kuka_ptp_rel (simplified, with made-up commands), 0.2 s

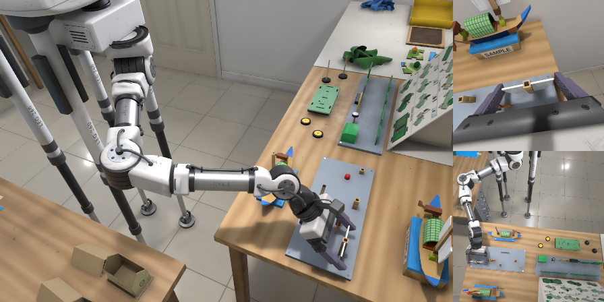R joints 65 83 -97 89 55 -44 -140, 923 -198 56, 72 -3 -69, -4 -100 0, 102. Torso joints 629. Base. Camera 874 -643 744, -35 64 -68, 91 41 -8

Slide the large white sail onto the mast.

GRIP(63.3)
